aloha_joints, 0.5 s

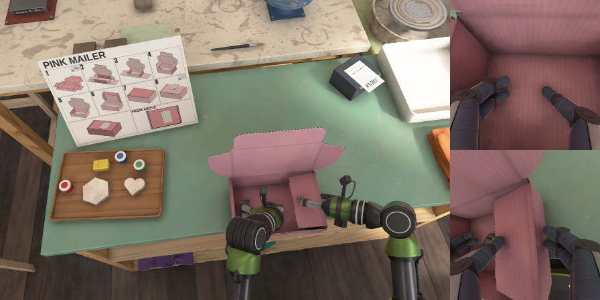R joints 2 2 114 60 -81 94, 562 -97 925, 48 32 -81, -3 -92 -38, 58, tips 0 -40 147, 12 35 147, -12 35 147. L joints -15 5 110 29 -79 92, 580 59 883, 55 5 -84, -5 -99 -9, 47, tips 0 34 145, 12 -30 146, -12 -31 146. Torso joints 597. Base. Camera 318 165 1828, 44 -3 -90, -12 -99 -3
[-0.261, 0.082, 1.915, 0.515, -1.378, 1.607, 0.38, 0.000, 0.034, 0.145, 0.012, -0.030, 0.146, -0.012, -0.031, 0.146, 0.037, 0.028, 1.990, 1.046, -1.411, 1.649, 0.46, 0.000, -0.040, 0.147, 0.012, 0.035, 0.147, -0.012, 0.035, 0.147, 0.597, 0.000, 0.000, 0.000]

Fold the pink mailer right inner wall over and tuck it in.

[-0.263, 0.080, 1.884, 0.509, -1.368, 1.599, 0.13, 0.000, 0.014, 0.140, 0.012, -0.016, 0.143, -0.012, -0.016, 0.143, -0.098, 0.021, 2.018, 0.720, -1.343, 1.606, 0.32, 0.000, -0.028, 0.144, 0.012, 0.028, 0.146, -0.012, 0.029, 0.146, 0.596, 0.000, 0.000, 0.000]
